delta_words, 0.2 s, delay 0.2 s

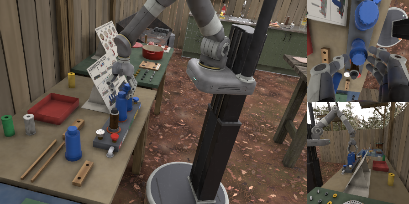R -98 605 1168, 0 100 0, 100 0 -7, 57, tips 0 -41 176, 30 39 178, 0 39 178, -30 38 178. Base. Camera 813, 6 48 87, 99 -12 0

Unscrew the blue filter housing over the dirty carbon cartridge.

R right 0 cw 20 close 1t500500500i500499500m500500500r500500500 B500500500
